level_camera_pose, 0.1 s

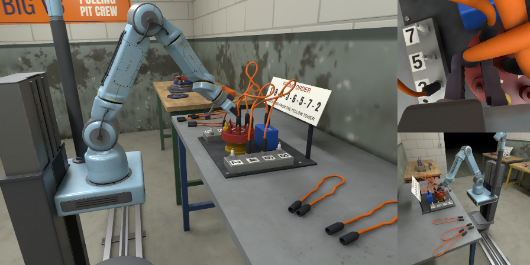R 151 301 1082, 71 70 10, 15 -2 -99, 17. Base. Camera 1297, -1 33 94, 100 3 0
R538575521571570510515498401017 B500500500

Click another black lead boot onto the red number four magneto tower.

R538578521571570510515498401000
